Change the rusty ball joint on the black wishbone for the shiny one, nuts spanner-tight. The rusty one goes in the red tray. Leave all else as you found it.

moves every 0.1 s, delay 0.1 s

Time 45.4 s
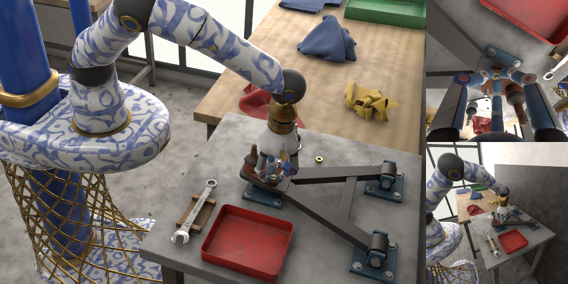C539 R536680446497600503410496543012t500485646i512506646m488507646e468578450

hold
Rt500506497i492495496m507495496
Rt500501500i499500500m501500500
Rt500499500i501500500m499500500
R501499501t500498500i501501500m498501500
Rt500498499i501501499
Rt500497500i501501499m497502500
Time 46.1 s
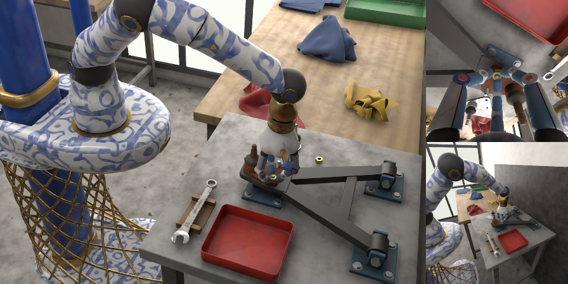C539 R537680446497600503410496543016t500483647i515508647m487508647e468578450

Ri502501499m497502500
Ri502501499
Ri501501500
Ri501501500m498501500
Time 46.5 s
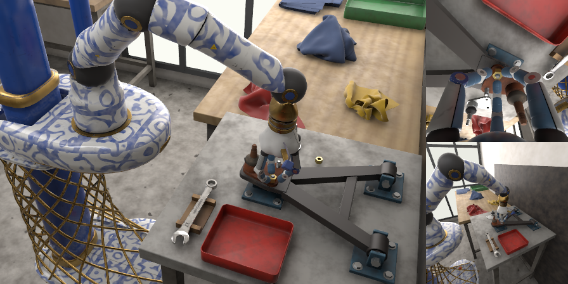C539 R537680446497600503410496543022t500481647i517509646m484509647e468578450

R499500500500511500500t500499500
R499500500499532501500
R500500500499548502500
R501500500498553503500
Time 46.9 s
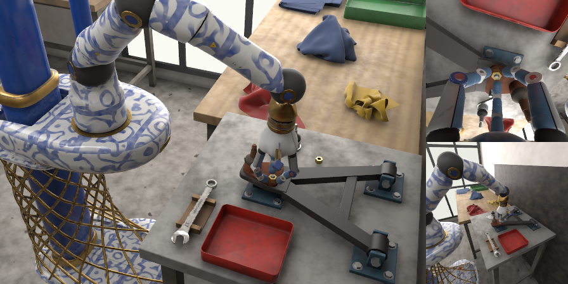C539 R537680446497600503427496568024t500480647i517510646m483510647e469577452

R500499500498553503500
R500499500498553502500
R500500500498553502500
R500500500498553502500
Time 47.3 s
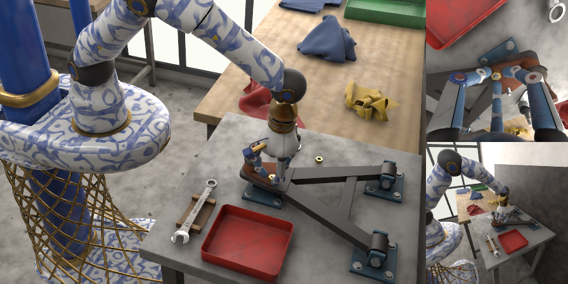C539 R537680446497600503497497600024t500480647i517510646m483510647e471575458

R500500500499553502500
R499500500499552502500
R500500500498552502500i501501501
R500500500498553502500
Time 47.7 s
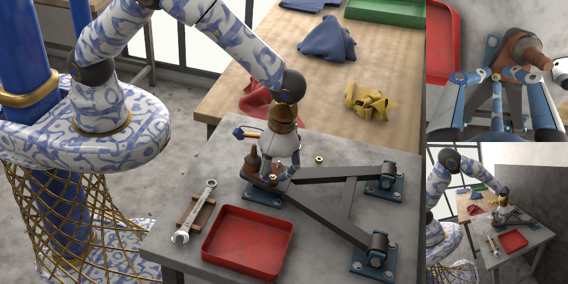C539 R537680446497600503568500573024t500480647i517510646m483510647e474573463

R500500500498553502500
R500499499498553502500
R500499500499553502500
R500500500499553502500
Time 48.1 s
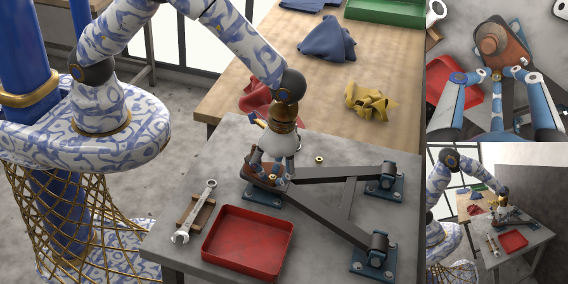C539 R537680446497600503600503503025t500480647i518510647m483510647e476572469

R500500500498553502500
R500500500498553502500
R499500500498552502500
R499500500498552502500
